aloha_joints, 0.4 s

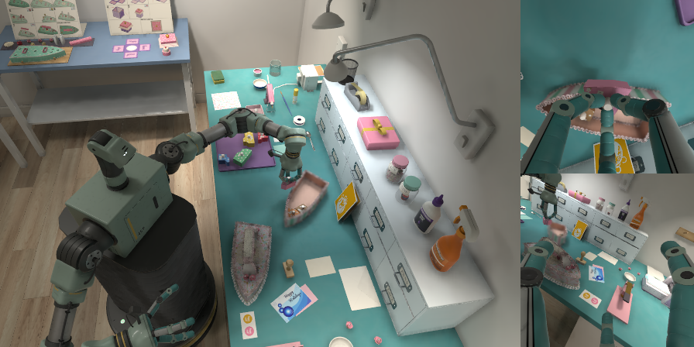R joints 5 47 23 138 -98 65 -118, 401 -216 275, 57 82 -7, 81 -58 -12, 142, tips 0 -82 147, 71 41 147, -71 41 147. L joints 67 74 -53 96 -144 134 95, 425 500 131, -1 0 -100, -57 82 1, 9, tips 0 13 146, 10 -6 145, -11 -6 145. Torso joints 254. Base. Camera 717 -453 1304, -26 59 -76, 90 44 3
[1.177, 1.291, -0.931, 1.679, -2.517, 2.340, 1.658, 0.06, 0.000, 0.013, 0.146, 0.010, -0.006, 0.145, -0.011, -0.006, 0.145, 0.080, 0.823, 0.397, 2.414, -1.705, 1.128, -2.056, 1.00, 0.000, -0.082, 0.147, 0.071, 0.041, 0.147, -0.071, 0.041, 0.147, 0.254, 0.000, 0.000, 0.000]

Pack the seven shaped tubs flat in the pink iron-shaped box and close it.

[1.310, 1.135, -1.090, 1.534, -2.521, 2.278, 1.825, 0.00, 0.000, 0.000, 0.138, -0.006, 0.004, 0.134, 0.006, 0.004, 0.135, 0.080, 0.824, 0.400, 2.417, -1.704, 1.129, -2.054, 1.00, 0.000, -0.082, 0.147, 0.071, 0.041, 0.147, -0.071, 0.041, 0.147, 0.253, 0.000, 0.000, 0.000]
